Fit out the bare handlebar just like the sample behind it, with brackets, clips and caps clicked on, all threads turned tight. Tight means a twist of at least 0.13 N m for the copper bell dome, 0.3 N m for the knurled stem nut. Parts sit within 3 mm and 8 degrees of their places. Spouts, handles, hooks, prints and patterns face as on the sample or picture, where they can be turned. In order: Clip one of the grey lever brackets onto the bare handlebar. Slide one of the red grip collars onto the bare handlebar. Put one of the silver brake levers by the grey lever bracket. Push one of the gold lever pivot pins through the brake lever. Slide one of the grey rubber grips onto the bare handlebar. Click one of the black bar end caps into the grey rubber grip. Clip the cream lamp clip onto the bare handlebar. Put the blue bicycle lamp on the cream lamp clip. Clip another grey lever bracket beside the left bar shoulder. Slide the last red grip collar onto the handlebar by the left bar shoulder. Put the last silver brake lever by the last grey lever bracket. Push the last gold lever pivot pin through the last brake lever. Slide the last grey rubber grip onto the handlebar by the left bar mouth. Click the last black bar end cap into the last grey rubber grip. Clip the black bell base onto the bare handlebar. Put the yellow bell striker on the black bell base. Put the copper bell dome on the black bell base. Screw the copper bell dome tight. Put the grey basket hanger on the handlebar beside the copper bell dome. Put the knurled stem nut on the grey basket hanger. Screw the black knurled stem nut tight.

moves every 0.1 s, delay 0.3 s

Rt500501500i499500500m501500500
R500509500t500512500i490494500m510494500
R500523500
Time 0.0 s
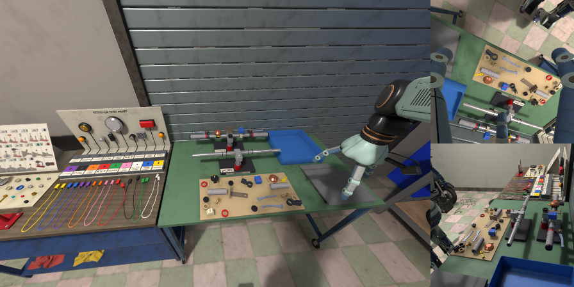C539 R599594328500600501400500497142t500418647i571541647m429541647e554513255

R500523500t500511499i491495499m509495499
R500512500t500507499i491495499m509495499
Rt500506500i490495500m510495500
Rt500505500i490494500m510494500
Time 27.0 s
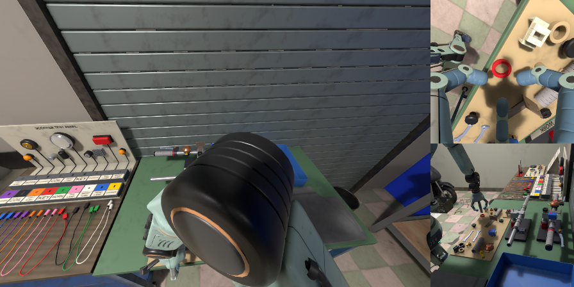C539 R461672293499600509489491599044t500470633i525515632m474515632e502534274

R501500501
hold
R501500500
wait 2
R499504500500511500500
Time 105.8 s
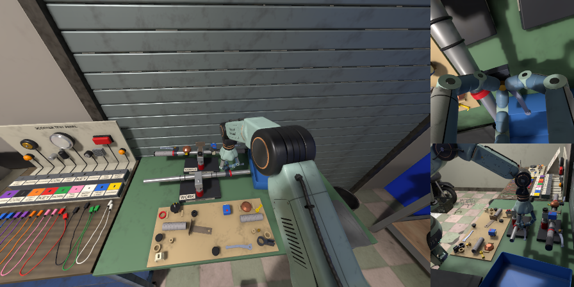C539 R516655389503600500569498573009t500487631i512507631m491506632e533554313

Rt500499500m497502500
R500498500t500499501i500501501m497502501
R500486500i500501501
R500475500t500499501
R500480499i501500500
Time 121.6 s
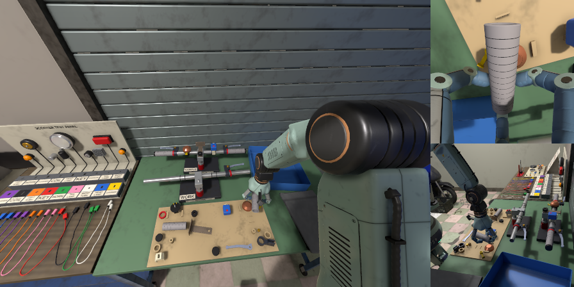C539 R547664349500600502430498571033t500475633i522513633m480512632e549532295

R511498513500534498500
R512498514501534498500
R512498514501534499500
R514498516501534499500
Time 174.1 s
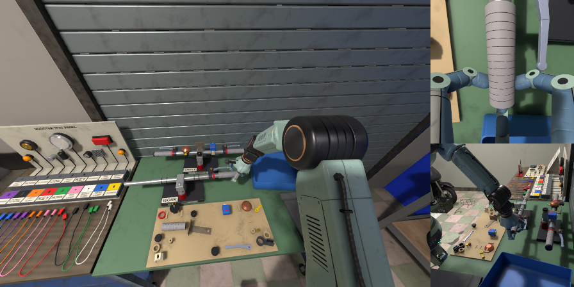C539 R524662379469594510539503592028t500476630i517513631m483510629e546545308

hold
hold
hold
hold
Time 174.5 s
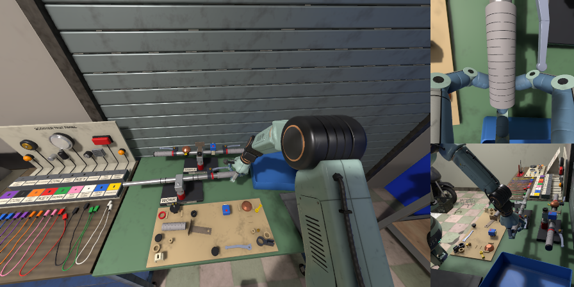C539 R522662379468594510539503592028t500477630i517513631m482511629e545545307

hold
R492501499
hold
hold
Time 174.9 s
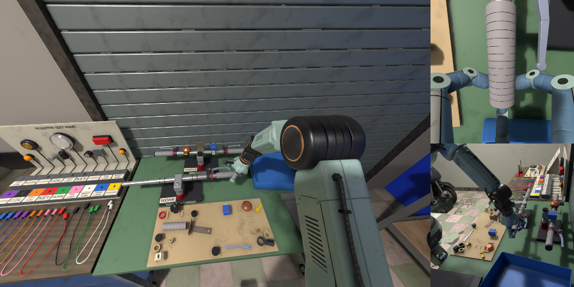C539 R521662379468594510539503592027t500476630i517513631m483510629e545545308

hold
hold
hold
R494503499
R495505499
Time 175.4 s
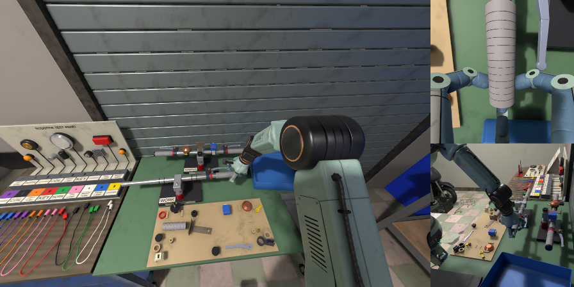C539 R521662379468594510539503592027t500476630i517513631m483509629e545545308

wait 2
R495505499i480487484m520489487
hold
R496505499
hold
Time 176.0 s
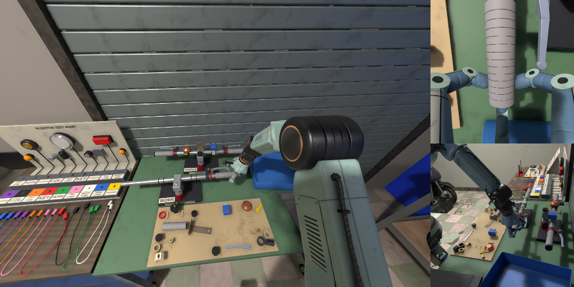C539 R521662379468594510539503592026t500476630i518512631m484509629e545545308

hold
R496506500
R497507500
Ri480488484m518490489
hold
R497506499
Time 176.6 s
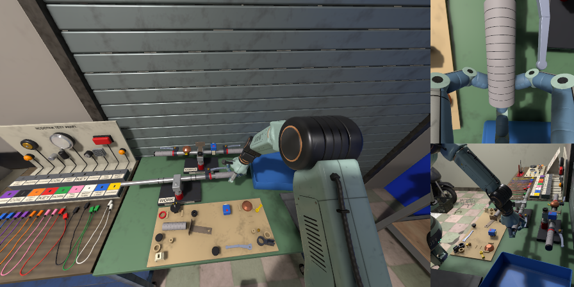C539 R520662379468594510539503592025t500476629i518511631m485508628e545545308

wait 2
R495505499
R493505499
R491506499i481488485m516490491
R489506499
Rm518490489
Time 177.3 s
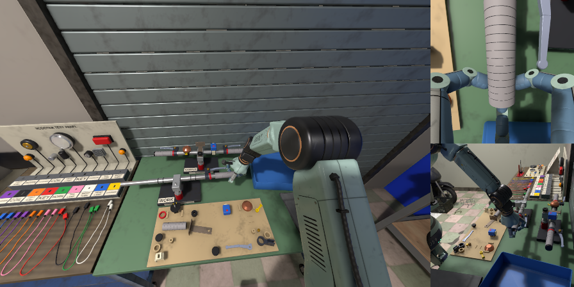C539 R520662379468594510539503592024t500476629i517511630m486508627e545545308

hold
hold
hold
hold
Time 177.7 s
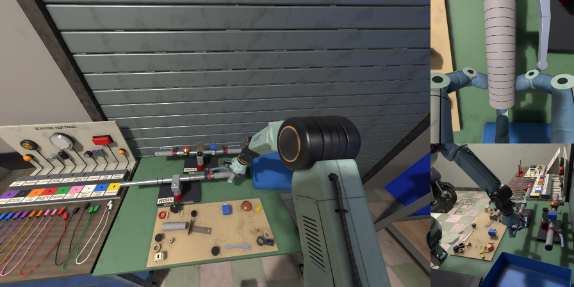C539 R519663379468594510539503592025t500477629i516512630m485509627e544545308

hold
hold
hold
R497504499
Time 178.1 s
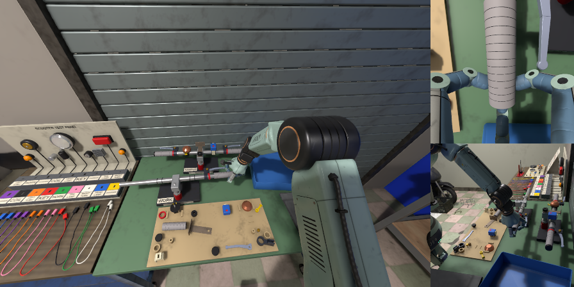C539 R519663379468594510539503592024t500477629i517512630m486509627e544545308

R500501499
R502499499
R503498500
Rt500510495i482489486m516491489
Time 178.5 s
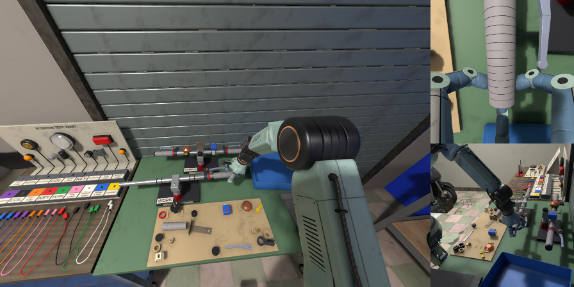C539 R519662379468594510539503592024t500476629i517512630m486508627e544545308

hold
Rt500512494i480488484m517491487
hold
R502499500
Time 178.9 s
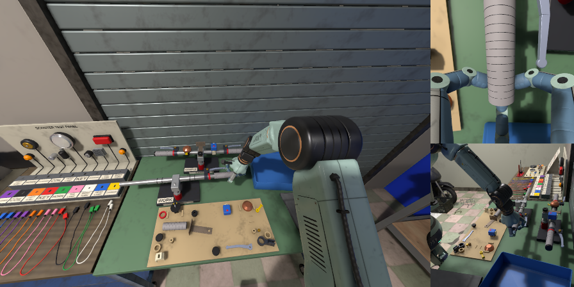C539 R520662379468594510539504592024t500475630i518511631m487507628e545545308

R505499500
R508499501
R510499501
R513499501
R515499501
